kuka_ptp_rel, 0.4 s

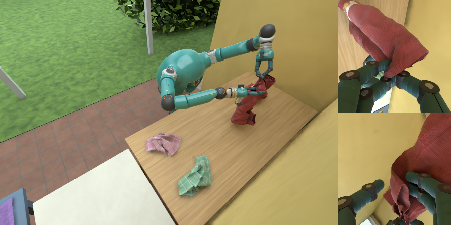R joints 119 68 -68 107 40 -12 -60, 626 32 1153, 56 83 3, -70 49 -52, 34, tips 0 -26 146, 12 25 146, -12 25 146. L joints 151 56 -66 74 -80 93 57, 586 65 1220, 50 -30 -82, 86 7 50, 0, tips 0 -2 142, 12 -14 146, -12 6 142. Torso joints 337. Base. Camera 853 -808 1763, -51 40 -76, 60 80 2

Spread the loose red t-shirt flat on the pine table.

R: GRIP(20.6)
R: SET_thumb({thumb_x 0.0, thumb_y 6.0, thumb_z 0.0})
R: SET_index({index_x 0.0, index_y -4.4, index_z 0.0})
R: SET_middle({middle_x 0.0, middle_y -4.4, middle_z 0.0})
